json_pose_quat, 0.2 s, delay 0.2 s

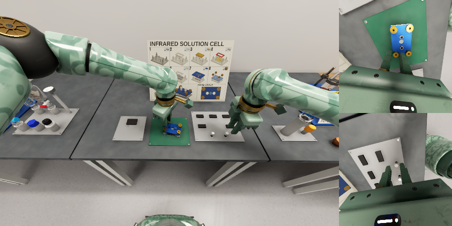R 460 -251 68, 1 0 -100, -100 0 -1, 24. L 509 16 45, 0 -1 -100, -86 51 -1, 22. Base. Head 1 49. Camera 192 1 461, 66 1 -75, 1 -100 0
{"right": {"position": [0.460, -0.251, 0.068], "rotation": [0.003, -0.708, 0.706, -0.004], "gripper": 0.024}, "left": {"position": [0.509, 0.016, 0.045], "rotation": [0.000, -0.494, 0.869, -0.004], "gripper": 0.022}, "base": [0.000, 0.000, 0.000], "head": [0.009, 0.851]}

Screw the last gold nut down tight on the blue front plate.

{"left": {"position": [0.508, 0.016, 0.046], "gripper": 0.009}}
